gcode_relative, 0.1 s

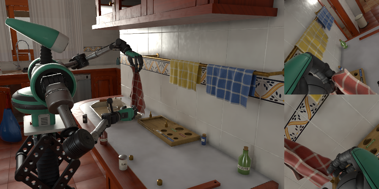R 454 -44 181, 47 88 0, 88 -47 0, 29, tips 15 25 124, 21 69 125, 4 69 125, -12 69 122, -28 72 110. L 528 10 396, 8 -25 -96, -32 91 -27, 0, tips 12 -53 119, 23 -57 126, 3 -58 126, -13 -50 122, -28 -52 109. Base. Camera -86 -1313 591, 43 87 -23, 90 -45 -1

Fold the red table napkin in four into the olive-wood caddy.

T1 G91 G1 X3.7 Y3.9 Z0.1
